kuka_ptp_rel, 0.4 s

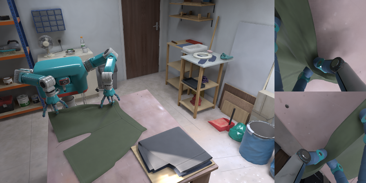R joints 114 20 -93 42 117 -92 26, 582 -52 970, 0 -1 -100, 96 28 -1, 1, tips 0 5 119, 75 0 121, 0 20 121, -75 0 122. L joints 118 57 -121 72 -52 75 -139, 569 318 930, -1 0 -100, -96 -29 1, 0, tips 0 -5 119, 76 0 121, 0 -19 120, -76 0 121. Torso joints 325. Base. Camera 1728 113 1659, -82 30 -48, 36 93 -4

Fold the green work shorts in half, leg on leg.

R: PTP_REL {A1 1.93, A2 -11.59, A3 0.84, A4 -24.29, A5 -0.74, A6 -8.00, A7 -10.35}
R: GRIP(0.0)
L: PTP_REL {A1 1.37, A2 2.50, A3 0.01, A4 1.82, A5 -0.56, A6 1.15, A7 -0.74}
L: GRIP(0.0)
